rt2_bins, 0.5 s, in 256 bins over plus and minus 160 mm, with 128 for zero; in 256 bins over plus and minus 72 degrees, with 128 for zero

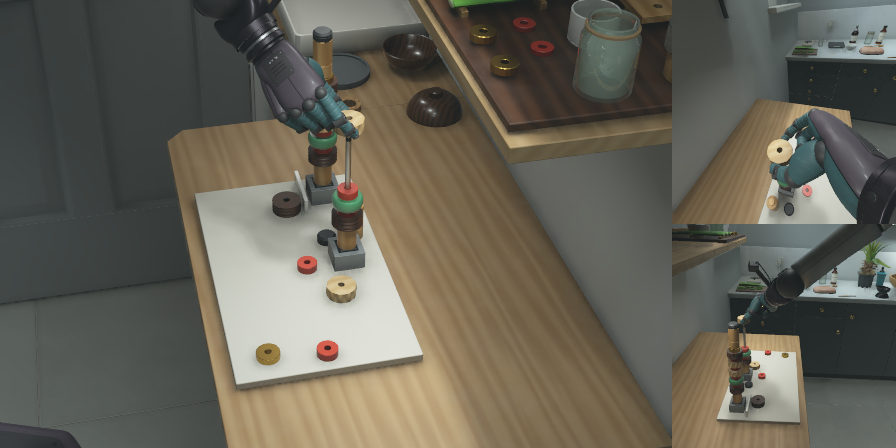R 644 144 255, 60 23 -77, 36 -93 0, 24, tips 15 19 124, 15 71 125, 7 45 63, -10 43 56, -22 42 51. Base. Camera 815 -1091 1061, -12 78 -62, 99 15 1

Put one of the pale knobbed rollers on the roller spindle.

0 128 128 80 128 128 128 232 128 128 128 128 128 128 128 128 128 128 128 128 128 128 128 128 128 128
